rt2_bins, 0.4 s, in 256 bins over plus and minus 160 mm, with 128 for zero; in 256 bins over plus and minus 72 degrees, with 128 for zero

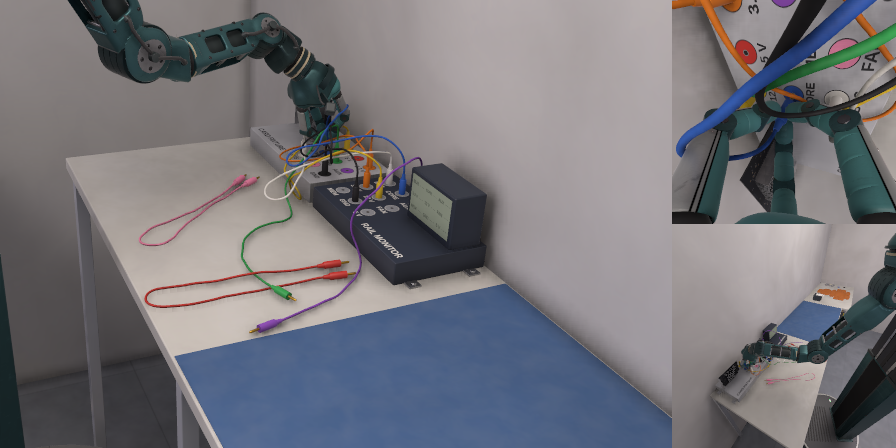R 638 -88 78, 40 1 -92, -47 86 -19, 7, tips 0 -13 152, 9 5 151, -10 6 153. Base. Camera -589 -1072 677, 71 54 -45, 63 -77 6

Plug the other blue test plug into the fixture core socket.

0 128 128 121 128 128 128 255 128 129 128 127 128 127 129 128 127 128 128 128
